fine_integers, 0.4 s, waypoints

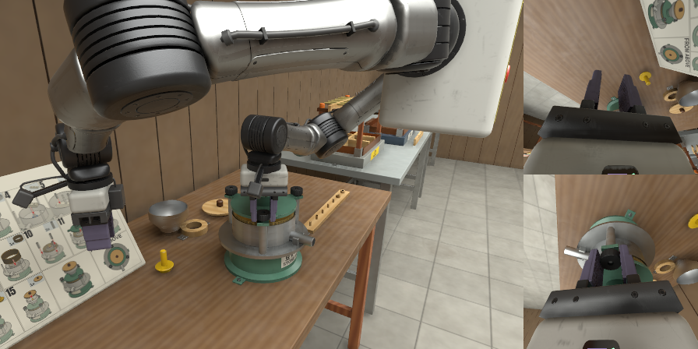R 285 222 178, 1 0 -100, 83 56 0, 29. L 465 484 189, 0 0 -100, 73 -69 0, 30. Base. Camera -71 789 505, 50 -79 -34, -84 -54 1
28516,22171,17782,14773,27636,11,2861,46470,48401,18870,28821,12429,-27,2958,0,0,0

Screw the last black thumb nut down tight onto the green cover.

28539,22143,17785,14672,27703,304,3862,46494,48395,18890,28821,12427,-24,2958,-6,4,0
